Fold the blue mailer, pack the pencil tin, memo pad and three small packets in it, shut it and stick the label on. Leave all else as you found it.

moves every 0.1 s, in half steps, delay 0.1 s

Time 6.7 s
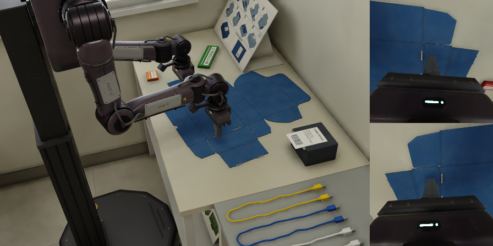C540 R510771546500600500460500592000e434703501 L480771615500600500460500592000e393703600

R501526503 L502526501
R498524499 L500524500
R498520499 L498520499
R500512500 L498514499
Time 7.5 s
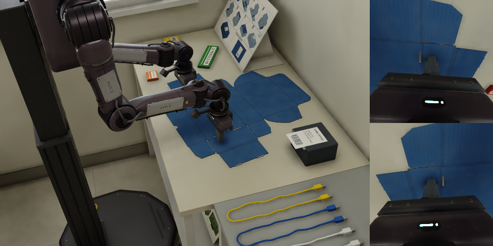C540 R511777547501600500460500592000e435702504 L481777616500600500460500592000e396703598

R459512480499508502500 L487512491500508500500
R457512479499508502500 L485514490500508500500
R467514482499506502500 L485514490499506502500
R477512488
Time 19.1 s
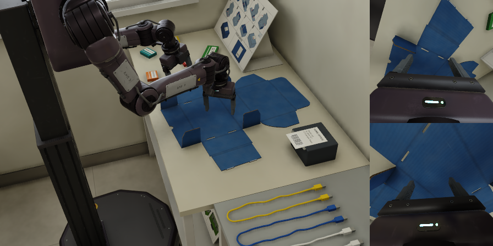C540 R513770580500600501404500529097e450698514 L477751612519598503572484567096e378701603

R490546501 L439508453510554510500
R493536496 L455506465507538508500
R494522494 L476504481504520505500
L495502493
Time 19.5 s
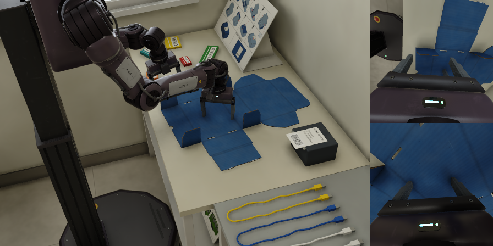C540 R512777581500600499403500525100e453696517 L464752603513599505592486536096e369699609

hold
hold
hold
hold
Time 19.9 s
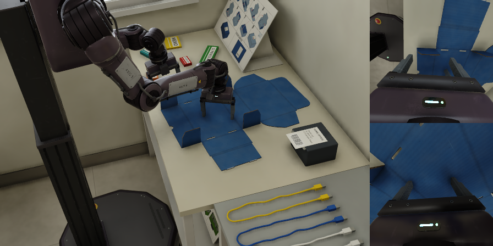C540 R512777581500600500403500525100e453696517 L465752603513599505592486535096e369699609

hold
L503500499
hold
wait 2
R492524494 L498530499
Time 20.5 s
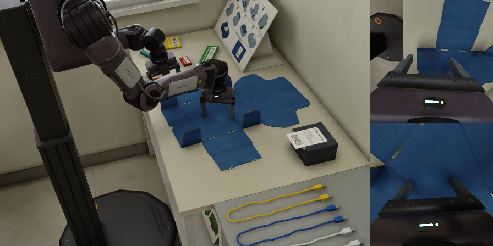C540 R512777581500600499403500525100e453696517 L465753603513599505592486535096e369699609

R492526494 L496560500
R492528494 L497572501500502500500
L500570500
L502554501
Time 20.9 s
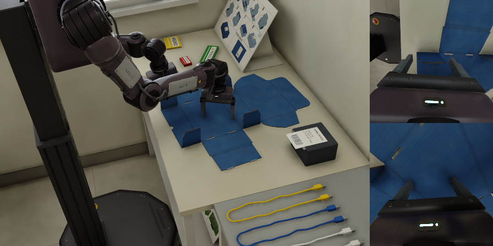C540 R512777581500600500403500525100e454696518 L464765603513599505593486535096e370698615

L506530501
L517490507
L529454513
L538442518
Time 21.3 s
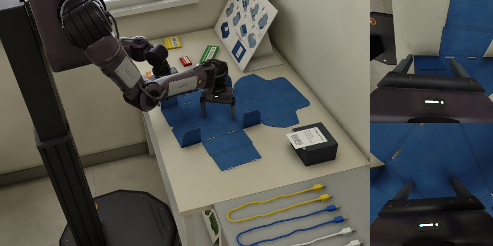C540 R512777581500600500403500525100e454696518 L467768604513599505593486535096e373699618

L548446521
L561456526
L570466526
L574480526
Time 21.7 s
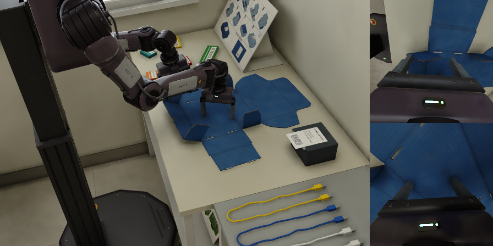C540 R512777581500600500403500525100e454696518 L476757608512599505593487535097e380702608

R490528493498498504500 L573496525
L563508522
L551518519
L533522511
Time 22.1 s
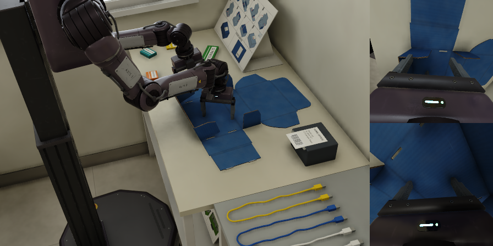C540 R512777581500600500403500525100e454696518 L490755613512599505593487534096e394703607

R491524491 L515524506
R491504491499500502500 L504522502
R490480490502500501500
R483458482508500498500
